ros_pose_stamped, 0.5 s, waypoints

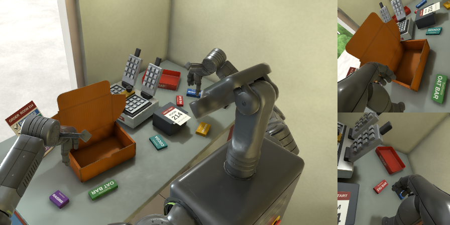R 522 -440 161, -1 1 -100, 91 -42 -1, 65, tips 15 8 125, 21 87 126, 4 88 125, -12 87 122, -27 88 109. L 483 180 180, 0 0 -100, -71 70 0, 56, tips 15 -13 124, 21 -83 126, 4 -84 125, -12 -83 122, -27 -84 111. Base. Camera -142 413 870, 53 -57 -63, -68 -73 8
right_pose: {position: {x: 0.5225, y: -0.4401, z: 0.1607}, orientation: {x: -0.842, y: -0.539, z: 0.000, w: 0.006}}
right_gripper: {position: 0.0647}
right_thumb: {thumb_x: 0.0152, thumb_y: 0.0081, thumb_z: 0.1247}
right_index: {index_x: 0.0210, index_y: 0.0873, index_z: 0.1256}
right_middle: {middle_x: 0.0040, middle_y: 0.0882, middle_z: 0.1254}
right_ring: {ring_x: -0.0125, ring_y: 0.0875, ring_z: 0.1217}
right_little: {little_x: -0.0271, little_y: 0.0877, little_z: 0.1095}
left_pose: {position: {x: 0.4831, y: 0.1804, z: 0.1801}, orientation: {x: 0.388, y: -0.922, z: -0.001, w: 0.002}}
left_gripper: {position: 0.0561}
left_thumb: {thumb_x: 0.0153, thumb_y: -0.0127, thumb_z: 0.1244}
left_index: {index_x: 0.0210, index_y: -0.0831, index_z: 0.1256}
left_middle: {middle_x: 0.0041, middle_y: -0.0844, middle_z: 0.1253}
left_ring: {ring_x: -0.0124, ring_y: -0.0833, ring_z: 0.1216}
left_little: {little_x: -0.0269, little_y: -0.0837, little_z: 0.1107}
base: {forward: 0.0000, left: 0.0000, turn_left: 0.000}

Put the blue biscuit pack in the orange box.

right_pose: {position: {x: 0.6013, y: -0.5854, z: 0.1171}, orientation: {x: -0.936, y: -0.353, z: -0.001, w: -0.002}}
right_gripper: {position: 0.0603}
right_thumb: {thumb_x: 0.0147, thumb_y: 0.0088, thumb_z: 0.1239}
right_index: {index_x: 0.0210, index_y: 0.0841, index_z: 0.1251}
right_middle: {middle_x: 0.0041, middle_y: 0.0843, middle_z: 0.1258}
right_ring: {ring_x: -0.0124, ring_y: 0.0849, ring_z: 0.1217}
right_little: {little_x: -0.0270, little_y: 0.0871, little_z: 0.1095}
left_pose: {position: {x: 0.4927, y: 0.2619, z: 0.1029}, orientation: {x: 0.109, y: -0.994, z: -0.001, w: -0.003}}
left_gripper: {position: 0.0531}
left_thumb: {thumb_x: 0.0153, thumb_y: -0.0128, thumb_z: 0.1244}
left_index: {index_x: 0.0209, index_y: -0.0817, index_z: 0.1256}
left_middle: {middle_x: 0.0041, middle_y: -0.0816, middle_z: 0.1248}
left_ring: {ring_x: -0.0124, ring_y: -0.0813, ring_z: 0.1216}
left_little: {little_x: -0.0279, little_y: -0.0838, little_z: 0.1099}
base: {forward: -0.0001, left: -0.0001, turn_left: 0.000}
